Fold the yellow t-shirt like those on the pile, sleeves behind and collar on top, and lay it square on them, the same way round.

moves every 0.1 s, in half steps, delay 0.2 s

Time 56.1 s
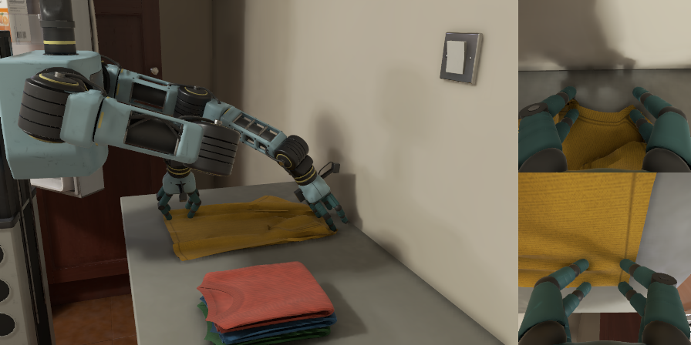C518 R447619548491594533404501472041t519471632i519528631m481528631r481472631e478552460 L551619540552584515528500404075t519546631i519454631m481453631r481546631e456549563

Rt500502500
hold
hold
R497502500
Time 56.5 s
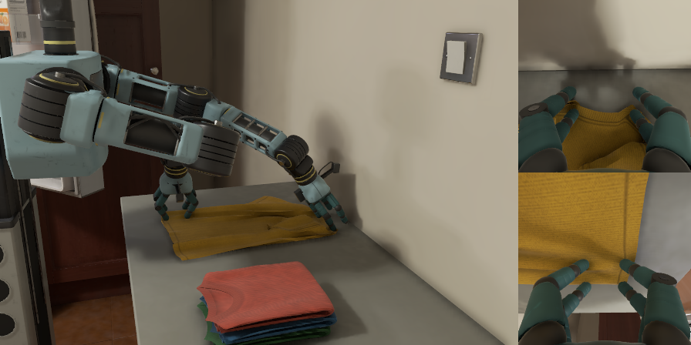C518 R446619547491594533404500472040t519472631i519528631m481528631r481472631e478552460 L551619540552584515528500404075t519546631i519454631m481453631r481546631e456549563

hold
L497500500
R497496500500498500500t499503500 L497494500500500500500
R497490500500496500500 L497488500499500501500m500501499
R497486500 L497482500
R497482500500494497500t500499500 L497478500499500501500r500501500
R497480497500494497500i500499500 L494476500499498501500
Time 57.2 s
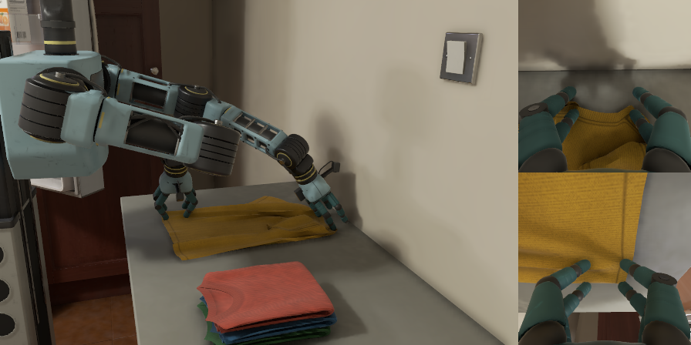C518 R445619547490594532404500471039t518474631i519529631m481528631r481472631e478552460 L551618540552584515528500404075t519546631i519454631m481454631r481545631e456549563

R497478497500492497500t501498500i500499500e504480504 L494474500m500499500
R499480499500492497500 L494474500497498503500
R500482500498490496500 L492474500499498504500t500499500i500501500m500501501r500499500
R497482500497484495500 L489474503496494507500
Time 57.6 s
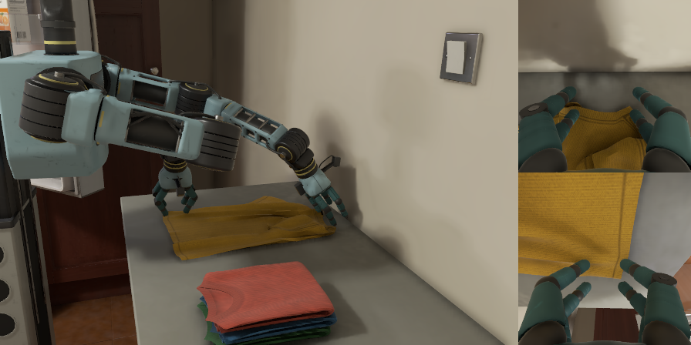C518 R445615547491594532406502467040t518473631i519528631m481528631r481472631e479550460 L551614540551585515529499404075t519546631i519454631m481454630r481546631e456547565

R497482500497476492500 L485472508493490507500i500502500m500502500
R496484499497470492500 L477472514491488510500t500496500i500508500m500508500r500493500
R494484500498468490500 L470470522489486512500t500498500i500503500m500502500r500497500
R494484500497466489500 L459470531491486513500t500494500i500510500m500509500r500491500
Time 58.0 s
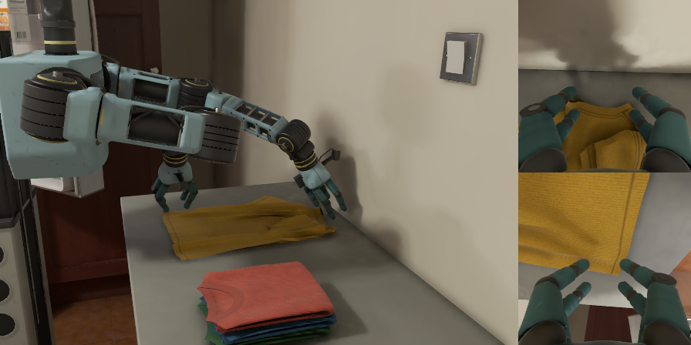C518 R445613547491595529410504457040t519472631i519528631m481528631r481472631e479547462 L549610541547587514533498406074t519545631i519455631m481456631r481545631e457544567

R493484499497466489500 L451470537491486513500t500499500i500501500m500501500r500499500
R490484499497464489500 L443472543489484515500t500499500i500499500m500499500
R490486499497464489500 L440472549489484515500t500499500i500498500m500499500r500501500
R490488499495464488500 L436474550489484515500t500499500m500499500
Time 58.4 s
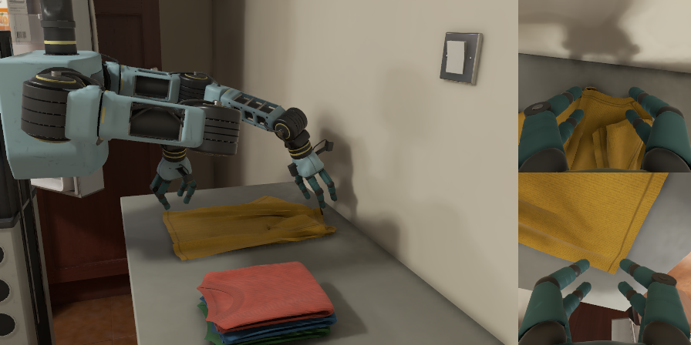C518 R444610547491596525422509438040t519472631i519528631m481528631r481472631e479543464 L541605547539591512542495409064t519541631i519461631m481461631r481540631e455541579

R490488499495464488500 L435476552489484515500i500501500m500501500r500499500
R492490500495462488500 L436480550489484515500t500496500i500508500m500507500r500493500
R492492500497462489500 L439484550489484515500t500497500i500503500m500503500r500497500
R492496500495462490500 L442490544489484515500t500493499i500511499m500511499r500489499
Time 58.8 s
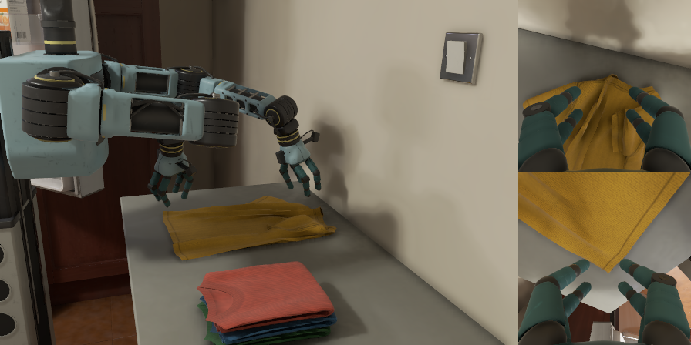C518 R443608547493597522435512425040t519472631i519528631m481528631r481472631e479541467 L532601555531594510549493413064t519540631i519460631m481460631r481540631e451539588

R493496502495460490500 L447496541489484515500t500498500i500501500m500501500r500499500
R493498502494460492500 L452500535492484515500t500496500i500506500m500506500r500494500
R495500503492458491500 L455504535492484515500t500499500i500499500m500499500r500501500
R495500503491458492500 L458506532495484514500t500499500i500499500
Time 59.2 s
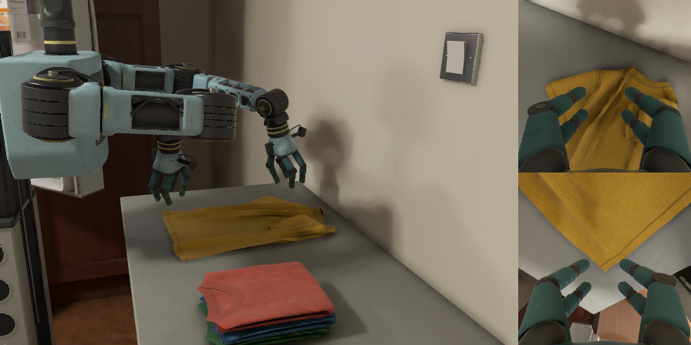C518 R442607548494598517458513410040t519472631i519528631m481528631r481472631e477539471 L522600563522597506559492419051t519535631i519467631m481467631r481533631e444538599

R493500505493458493500 L459508531495484514500i500501500m500501500r500499500
R495500506493460493500 L461510529495486512500t500499500i500500501m500501500r500499500
R493502507493460493500 L462514528495486512500t500500501m500501500r500499500
R493504507493462493500 L465516527495486512500t500495499i500507499m500507499r500493499
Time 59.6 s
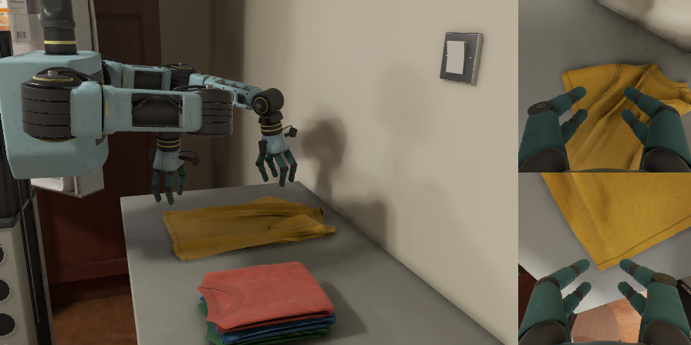C518 R441607549495599511479510403040t519472631i519528631m481528631r481472631e476538474 L516601568515599505565494425050t519534631i519467631m481467631r481533631e442538602

R492504506494464495500 L465518525495486512500t500497500i500502500m500502500r500498500
R492504506494466495500 L469518523496488510500t500493499i500511498m500510499r500490499
R495504506494466495500 L470518522496488510500t500500501i500500501m500500501r500500501
R495504506494468495500 L473518519496490510500t500497499i500506499m500506499r500494499
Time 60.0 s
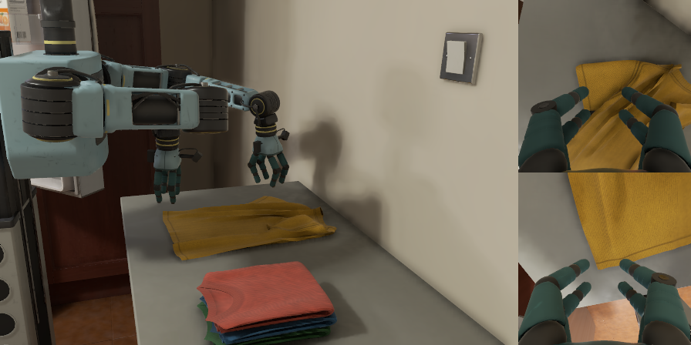C518 R440608550496600505503505400040t519472631i519528631m481528631r481472631e473537479 L509605574507600503572496431042t519530631i519472631m481472631r481528631e437539607

R495504506494470495500 L474520517498490509500t500500501i500498501m500498501r500502501
R495506506496474496500 L477520517498490509500t500499500i500498500m500498500
R495506506496478496500 L480518514497492506500
R496504502497484497500 L486512509499494504500
